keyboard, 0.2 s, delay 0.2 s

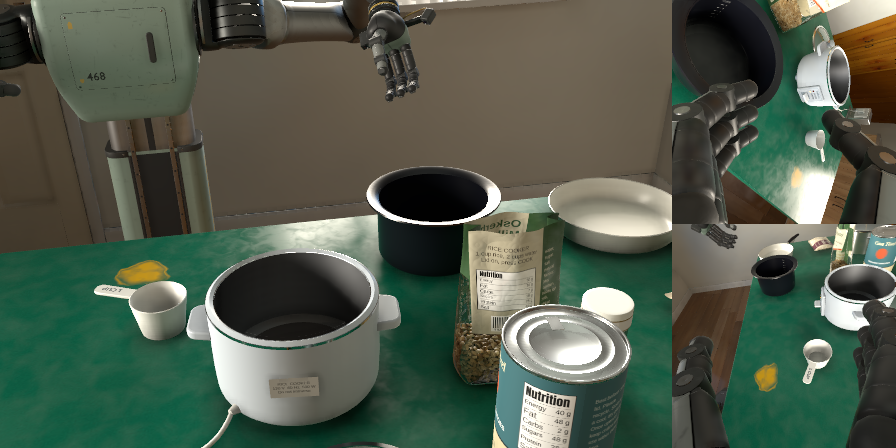R -490 318 960, 93 33 17, 16 8 -98, 126, tips 0 -75 145, 23 74 147, 0 74 147, -23 74 147. L 87 394 1261, 5 57 -82, -45 -72 -52, 57, tips 0 44 145, 23 -31 147, 0 -31 147, -23 -31 147. Camera 679, -2 48 88, 100 4 0

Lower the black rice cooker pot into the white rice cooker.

L> d7 f7 w4 q12 j15 x16 thumb 0 0 -1 index 0 3 -1 middle 0 3 -1 ring 0 3 -1
